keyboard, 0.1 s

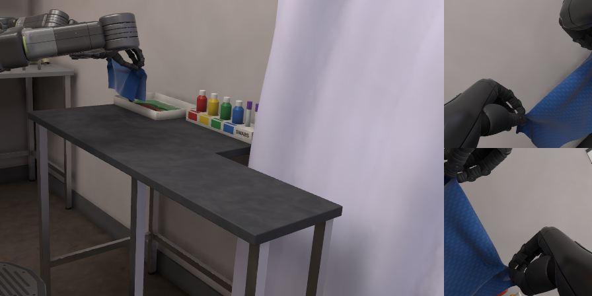R -273 256 1807, 67 67 31, 35 -66 66, 0, tips 14 38 123, 21 50 125, 5 48 123, -12 47 122, -28 49 109. L -395 251 1940, 37 86 37, -78 50 -38, 0, tips 17 -47 125, 21 -61 125, 3 -52 127, -13 -49 122, -27 -51 109. Base. Camera 445, 2 28 96, 100 -7 0

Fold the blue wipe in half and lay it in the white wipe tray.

R> d1 k1 e1 l1
